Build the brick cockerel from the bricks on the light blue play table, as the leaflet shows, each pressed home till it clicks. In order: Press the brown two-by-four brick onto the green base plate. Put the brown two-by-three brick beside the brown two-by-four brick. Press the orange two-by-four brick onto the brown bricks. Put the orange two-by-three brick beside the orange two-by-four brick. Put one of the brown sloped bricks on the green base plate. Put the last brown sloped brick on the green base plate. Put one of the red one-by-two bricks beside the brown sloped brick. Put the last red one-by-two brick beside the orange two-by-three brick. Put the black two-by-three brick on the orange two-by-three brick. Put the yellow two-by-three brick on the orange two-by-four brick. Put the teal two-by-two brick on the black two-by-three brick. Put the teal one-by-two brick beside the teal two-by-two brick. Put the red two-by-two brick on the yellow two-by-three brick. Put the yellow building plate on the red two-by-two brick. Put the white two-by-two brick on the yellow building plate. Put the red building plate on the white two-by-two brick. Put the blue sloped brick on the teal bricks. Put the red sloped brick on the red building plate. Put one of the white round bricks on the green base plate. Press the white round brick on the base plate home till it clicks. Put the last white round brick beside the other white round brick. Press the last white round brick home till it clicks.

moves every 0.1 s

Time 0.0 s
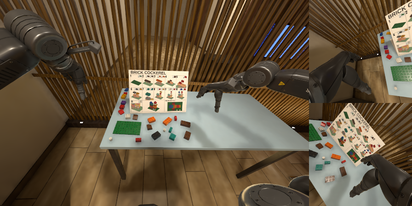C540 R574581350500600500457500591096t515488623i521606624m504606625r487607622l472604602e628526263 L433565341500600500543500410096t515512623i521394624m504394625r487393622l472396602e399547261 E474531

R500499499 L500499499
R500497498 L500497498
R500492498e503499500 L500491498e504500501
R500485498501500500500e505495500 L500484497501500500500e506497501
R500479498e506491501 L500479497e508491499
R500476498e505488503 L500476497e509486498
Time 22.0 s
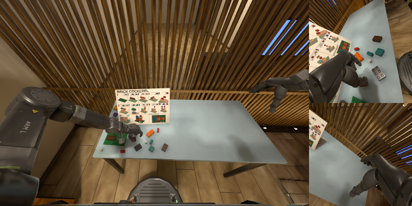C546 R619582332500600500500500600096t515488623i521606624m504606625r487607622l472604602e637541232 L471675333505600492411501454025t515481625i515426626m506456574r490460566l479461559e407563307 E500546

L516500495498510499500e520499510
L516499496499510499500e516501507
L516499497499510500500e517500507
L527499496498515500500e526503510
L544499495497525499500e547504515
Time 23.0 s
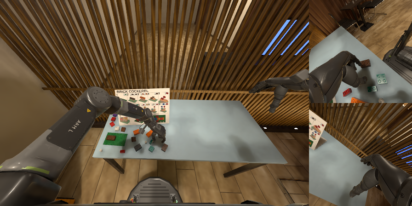C546 R618582331500600500500500600096t515488623i521606624m504606625r487607622l472604602e637541232 L511675327494598482405500531025t515481625i515426626m506456574r490460566l479461559e448573315 E500546

L535505495498521500500e544532486
L522505496499513500500e533525489
L511502498500506500500e517513493
hold
hold
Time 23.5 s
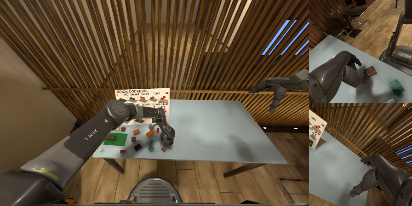C546 R618582331500600500500500600096t515488623i521606624m504606625r487607622l472604602e637541232 L521677326490598482414500550025t515481625i515426626m506456574r490460566l479461559e461583311 E500546

L498499500500500500500
hold
hold
hold
hold
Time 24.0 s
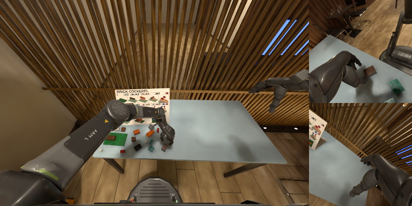C546 R618582331500600500500500600096t515488623i521606624m504606625r487607622l472604602e637541232 L521677326490598482414500550025t515481625i515426626m506456574r490460566l479461559e461583311 E500546

L499499499
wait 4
L499498498
hold
hold
hold
L497503494
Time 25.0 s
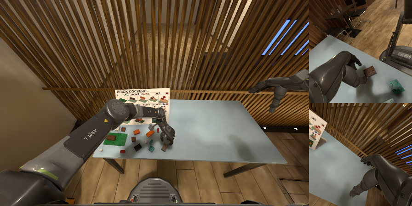C546 R618582331500600500500500600096t515488623i521606624m504606625r487607622l472604602e637541232 L521677326490598482414500550025t515481625i515426626m506456574r490460566l479461559e461582311 E500546

L495508488e492507500
L495514487e492515497
L496518490500501500500e498521493
L498519494e503522490
L499516497t500497500i500503500e505519491
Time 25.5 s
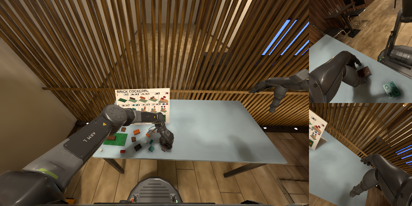C546 R618582331500600500500500600096t515488623i521606624m504606625r487607622l472604602e637541232 L520683321489598482414500551025t515481625i515426626m506456574r490460566l479461559e459589309 E500546

L499510499t500495500i500506500e504513493
L499505499t500495500
Lt500495500i500505500
Lt500497499i500504499
Lt501483495i502518495m500500498r500500498l500499499
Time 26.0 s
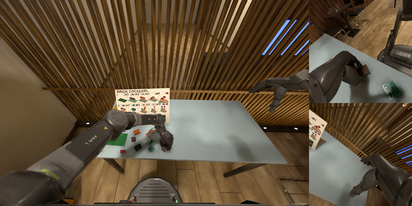C546 R618582331500600500500500600096t515488623i521606624m504606625r487607622l472604602e637541232 L520687321489598482414500551017t515476625i515431626m507456574r490460566l479461559e459593307 E500546

Lt503471490i505529489m500500497r500500497l500500497
Lt504468488i506532487m500500497l501500497
L499495500t503469489m500500497r500500497l501499497
L499487500i502530487m500500497r500500497l501499498e491495504
L495481501500501500500t504472490i505527489m500500497l500500498e485492506
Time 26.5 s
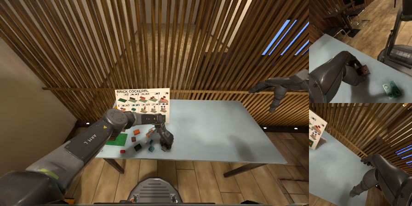C546 R618582331500600500500500600096t515488623i521606624m504606625r487607622l472604602e637541232 L520685321489598482414500551014t514474624i515434625m507456569r491460561l479460555e458592308 E500546

L487479502500504501500t504477493i504522493m500500497r500500497l500500498e483491507
L477481503499509502500t503482495i503517495m500500497l500500498e485489506
L465484505499513503500t501486496i502514496m500500497r499499497l500499498
L454487507500517504500t501488497i501512497m500500497l500499498
L444489509500521505500t500489498i501511497m500499498
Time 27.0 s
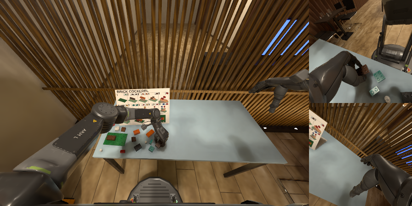C546 R618582331500600500500500600096t515488623i521606624m504606625r487607622l472604602e637541232 L509677323484597483422498562015t516474624i515433625m507456565r490459558l479460552e449586312 E500546

L440492509500523505500t501486496i502514496r500499499l500499499e481493503
L438495509500524505500t501484496i502515496m500499499e480496501
L437497509500524505500r500498499e481496501
L436498509501525506500t502482495i503517495e479497500
L437500509502524506500
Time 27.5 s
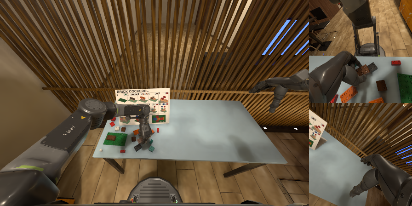C546 R618582331500600500500500600096t515488623i521606624m504606625r487607622l472604602e637541232 L475675329470595495457491590015t515475624i515433625m507455563r490457556l478458551e438583312 E500546

L438502508502524505500t501483496e475498497
L439503509502524505500e475498496
L442505508503523504500e476496496
L449506507503520504500
L457506505503516503500
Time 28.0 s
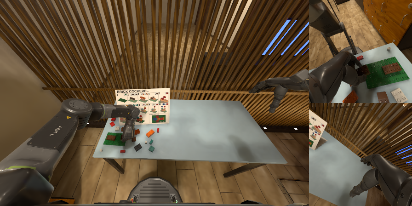C546 R619582332500600500500500600096t515488623i521606624m504606625r487607622l472604602e638541232 L445677334464592513497485599015t515474624i515433625m507455563r490457556l478458551e425581311 E500546

L470508503502511502500t501484496i502515496
L481510502501507501500t501485496
L490509500500504501500
L496505500t501486497i502514496
L499501500
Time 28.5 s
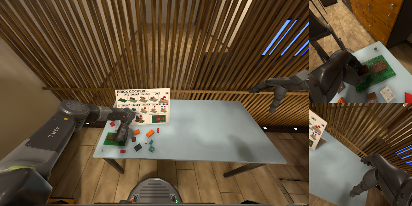C546 R619582332500600500500500600096t515488623i521606624m504606625r487607622l472604602e638541232 L436681335464591519509483598015t515474624i515433625m507455563r490457556l478458551e423582310 E500546

hold
hold
Lt501487496i502513496
hold
hold
Lt502481495i502517495
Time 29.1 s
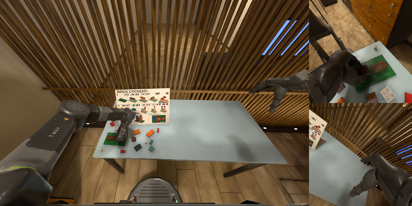C546 R619582332500600500500500600096t515488623i521606624m504606625r487607622l472604602e638541232 L436681335464591519509483598016t515475624i515434625m507455563r490457556l478458551e423582310 E500546

Lt503474492i504524491
Lt503472491i504526490
L499500499t503473491
L497503499501500499500i504525491
L495507500t502476492i504523492
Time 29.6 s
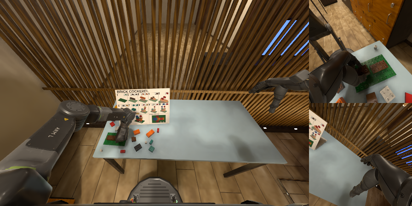C546 R619582332500600500500500600096t515488623i521606624m504606625r487607622l472604602e638541232 L436682335465591520509483598015t515474624i515434625m507455562r490457556l478458551e422582310 E500546

L495508500500500499500t502478493i504522493
L498506500500500499500t502480494i503520493
L499503500t502481495i503519494
Lt502482495i503518494
L499499501t502483496i503518495
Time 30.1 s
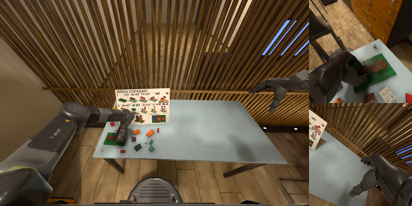C546 R619582332500600500500500600096t515488623i521606624m504606625r487607622l472604602e638541232 L435684336465592520509482598015t515474624i516433625m507455562r490457556l478458551e423584309 E500546

L498499503i502517495
L496499503499500499500t501481495i502518495
L495500502497500498500t501482495i502517495
L495500502494500494500t501483495i502516495
L495501503491500491500t501485496i502515496
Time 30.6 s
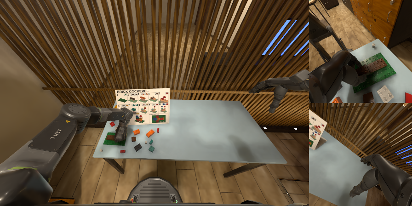C546 R619582332500600500500500600096t515488623i521606624m504606625r487607622l472604602e638541232 L434685337471595514508488599015t515474624i515433625m507455562r490457556l478458551e423585309 E500546

L495501504488500490500t501486496i502514496
L496502504489500491500
L498502502493500494500
L499503500t501481495i503519494m500500501
L500505499t503470489i505530488r500500501
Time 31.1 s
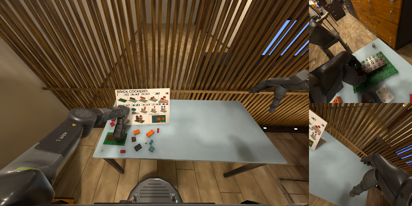C546 R619582332500600500500500600096t515488623i521606624m504606625r487607622l472604602e637541232 L433685338481598502507500600015t515474624i515433625m507455563r490457556l478458551e427590308 E500546

L500507499500500500500t504463484i507536483
L500510499r499500500
L499512498i503537482
L500511499m500500499
Lt503466486i506534484r500499499
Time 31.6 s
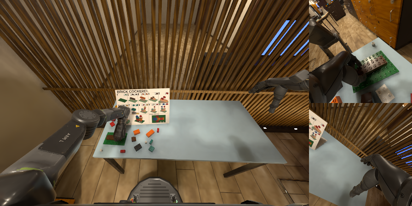C546 R618582332500600500500500600096t515488623i521606624m504606625r487607622l472604602e637541232 L433687339480598501507500600014t516473624i516433625m507455563r489457556l478458551e430592308 E500546

L500506499t502470489i504530487
L499502499t501474491i504527490
Lt501477493i503524492
Lt501478493i502523492
Lt501480494i503521493
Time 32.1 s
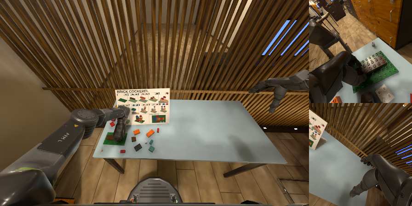C546 R619582332500600500500500600096t515488623i521606624m504606625r487607622l472604602e638541232 L433686338481598501507500600014t516473624i515433625m507455562r490457556l478458551e429592308 E500546

Lt501481495i503520494
Lt502479494i503522493
L500502500t501489497i502511497
L499501500t500499500i501500500
L499500499t500501500i500499500
L499499499t500502500i500499500
Lt500502500i500499500
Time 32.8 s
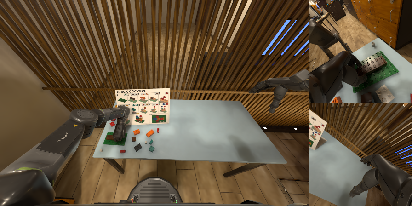C546 R619582332500600500500500600096t515488623i521606624m504606625r487607622l472604602e638541232 L433686338481598501507500600018t516476624i515431625m507455562r490457556l478458551e428591307 E500546

Lt500502500i500498500
L499495499t500505500i500495500m500501504r500502503l500501503
L499488499m500502507r500501503
L501483500500499499500m500502507r500502506l501502506
L504481501500498498500m500500506r500501504
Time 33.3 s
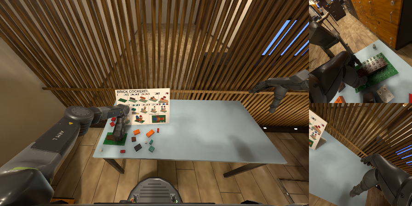C546 R619582332500600500500500600096t515488623i521606624m504606625r487607622l472604602e638541232 L433683338481598501507500600025t516481624i516426625m507457569r490458560l478460555e425588308 E500546

L512483502500495496500m500500505r500500504l500500503
L522487504500490493500t499500500r500500502l500500502
L535490506500485489500r500500502
L545491508501481486500
L553493509503478483500r500500502l501500501
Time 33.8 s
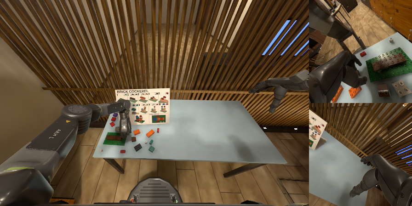C546 R619582331500600500500500600096t515488623i521606624m504606625r487607622l472604602e638541232 L450676341498600500484500599025t515481624i516426625m507457574r490459565l478461559e425586309 E500546

L557494509505476482500r500501501
L559496508506475482500r500501501
L560498508507475482500
L557499508508476483500
L549501506509478486500e490508494
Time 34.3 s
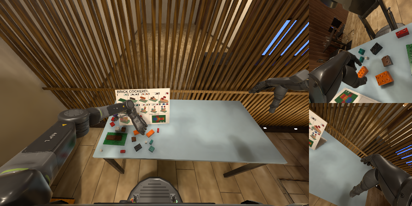C546 R619582331500600500500500600096t515488623i521606624m504606625r487607622l472604602e638541232 L481675347524596516445500583025t515481624i516426625m507457574r490460566l479461559e423590307 E500546

L540503505508482489500
L530507503507487492500
L518507501505492495500
L508504499
hold
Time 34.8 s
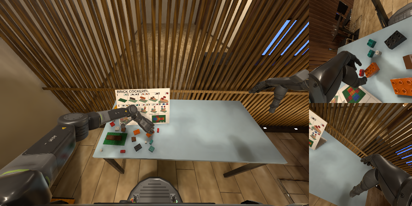C546 R619582332500600500500500600096t515488623i521606624m504606625r487607622l472604602e637541232 L492677348529592528431499573025t515481624i516426625m507457574r490460566l479461559e421593304 E500546

L499499500
hold
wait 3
L500510498500500499500
L502520497
L502525497
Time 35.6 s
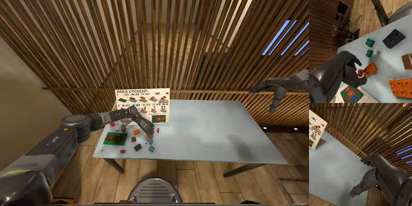C546 R619582332500600500500500600096t515488623i521606624m504606625r487607622l472604602e638541232 L492680348529591528431500573025t515481624i516426625m507457574r490460566l479461559e424596304 E500546

L501521499t500498500i499502500
L499515499t500496500i499505500
L499507499i500505500
L499502499t500496500i500505500
Li500504500
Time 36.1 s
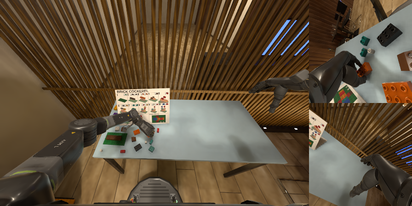C546 R619582331500600500500500600096t515488623i521606624m504606625r487607622l472604602e637541232 L493688348530591528431500573018t515477624i515431625m507457574r490460566l479461559e428600302 E500546

Lt500497500i500503500
Lt500501500i500501500
Lt501487497i502515496m499500499r500500499l500500499
L499495500t503473491i505528489m500500497r500500497l500500497
L498487500500501500500t504465486i506534484m500500497
L492483498501503500500t504466488i504531486m500500497r500500497l501499497
